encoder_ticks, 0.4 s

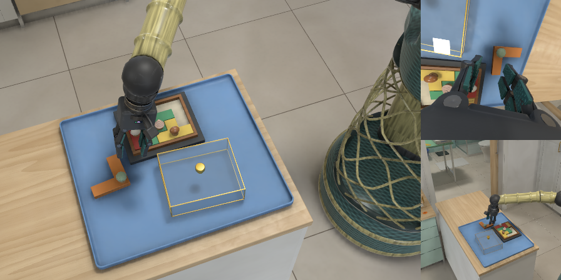R joints 119 63 56 89 92 72 -25, 823 -545 930, 24 -10 -97, 73 -63 24, 46. Torso joints 549. Camera 1276 27 2034, -44 -32 -84, -59 81 0
3400,2760,2689,3065,3097,2872,1760,46,549

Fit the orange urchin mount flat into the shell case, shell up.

3305,2630,2721,2822,3272,2967,1813,46,548
